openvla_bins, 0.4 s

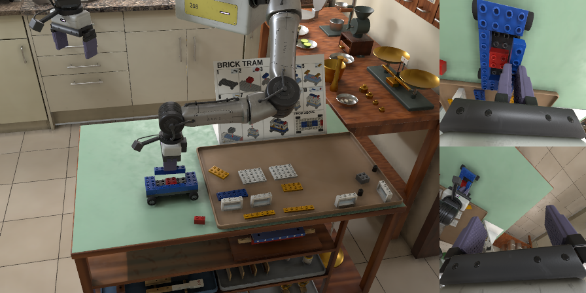R -393 -270 1181, -4 79 61, -88 -31 35, 94. L -154 56 1332, -9 79 60, -20 -61 77, 8. Base. Camera 958, 4 -79 -61

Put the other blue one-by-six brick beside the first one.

128 128 128 128 128 128 255 128 129 129 128 128 128 1 128 128 128
